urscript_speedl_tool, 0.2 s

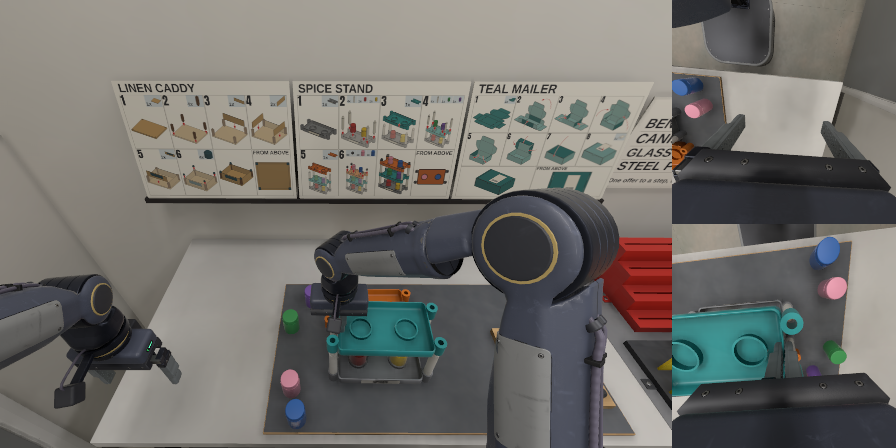R 7 616 368, 0 100 0, -100 0 2, 3. L -347 571 242, 0 100 0, -100 0 0, 110. Base. Head 0 41. Camera 788, 0 66 75, 100 0 0

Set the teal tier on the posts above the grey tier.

speedl(in_tool([-0.010, -0.010, 0.036, 0.02, 0.00, 0.00]), a=5) # right
rq_move(255) # right
speedl(in_tool([0.000, 0.000, 0.000, 0.00, 0.00, 0.00]), a=5) # left
rq_move(0) # left
set_base([0.000, 0.000, 0.00])
set_head([0.00, 0.00])
